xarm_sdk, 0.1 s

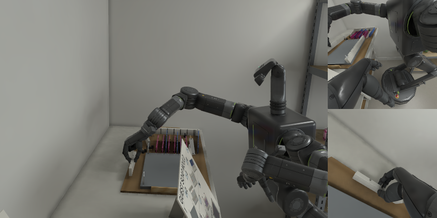R 631 -133 59, 1 1 -100, 98 -20 1, 7, tips 15 37 124, 24 58 125, 6 59 125, -10 43 56, -22 42 51. L 211 260 96, -50 -8 -87, -15 99 0, 96, tips 15 12 123, 21 -106 124, 4 -106 125, -13 -107 122, -28 -104 102. Base. Camera 740 1249 659, -17 -95 -25, -99 16 4
right.set_servo_cartesian([631.3, -133.5, 58.7, 179.6, -0.4, 78.5])
right.set_gripper_position(58)
right.move_thumb(14.7, 37.1, 124.3)
right.move_index(24.1, 58.5, 125.5)
right.move_middle(6.3, 58.9, 125.0)
right.move_ring(-10.0, 42.6, 56.2)
right.move_little(-22.0, 41.8, 51.1)
left.set_servo_cartesian([210.5, 259.8, 95.6, -179.9, -30.1, -171.5])
left.set_gripper_position(850)
left.move_thumb(15.1, 12.0, 123.1)
left.move_index(21.1, -105.7, 124.2)
left.move_middle(4.0, -106.2, 125.3)
left.move_ring(-12.5, -106.9, 121.5)
left.move_little(-28.1, -104.4, 102.2)
base.move(0.0, 0.0, 0.0)

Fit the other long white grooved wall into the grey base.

right.set_servo_cartesian([629.9, -133.3, 51.6, 178.5, -1.0, 78.5])
right.set_gripper_position(0)
right.move_thumb(19.8, 74.6, 104.3)
right.move_index(19.6, 38.8, 116.5)
right.move_middle(5.4, 41.0, 115.0)
right.move_ring(-10.1, 43.0, 56.0)
right.move_little(-21.8, 41.4, 52.4)
left.set_servo_cartesian([210.2, 259.6, 95.6, -179.9, -30.1, -171.5])
base.move(0.1, -0.1, 0.0)
